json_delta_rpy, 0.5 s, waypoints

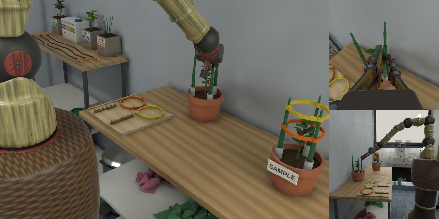R 789 127 1061, 67 50 -55, 60 -80 0, 9. Camera -160 -783 1501, 56 70 -44, 79 -61 3

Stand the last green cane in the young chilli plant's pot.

{"arm": {"position": {"x": 0.4, "y": -0.4, "z": -1.1}, "rotation": {"roll": -0.6, "pitch": 1.0, "yaw": 0.0}, "grip": 0.18}}
